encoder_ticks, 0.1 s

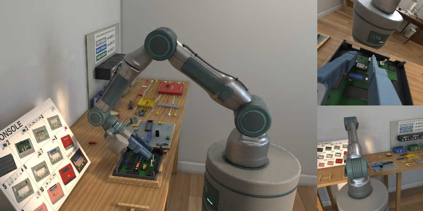R joints 22 50 98 2 87 -5, 379 -136 39, -73 34 -59, 35 93 9, 35. Torso joints 130. Base. Camera 590 947 660, -21 -91 -35, -98 21 4
2303,2612,3157,2068,3033,1987,35,130,0,0,2048

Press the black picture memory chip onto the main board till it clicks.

2304,2610,3154,2057,3040,2001,35,130,0,0,2048
